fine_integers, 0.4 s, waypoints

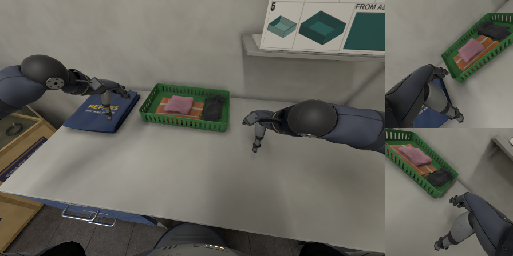R 430 -204 541, 3 6 -100, 100 0 3, 96, tips 15 -12 123, 21 105 124, 4 106 126, -12 107 122, -28 104 102. L 530 277 585, 7 -2 -100, -96 27 -7, 96, tips 15 12 123, 21 -106 124, 4 -106 125, -13 -106 122, -27 -101 104. Base. Head 0 49. Camera 128 0 921, 66 0 -75, 0 -100 0
42983,-20393,54138,-22036,-22142,-961,9600,1493,-1194,12270,2111,10549,12426,397,10640,12560,-1249,10688,12189,-2815,10403,10243,52986,27711,58541,-18683,24692,-825,9600,1492,1221,12300,2111,-10587,12407,378,-10600,12539,-1274,-10643,12185,-2713,-10138,10381,0,0,0,12,8509

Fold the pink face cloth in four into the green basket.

done
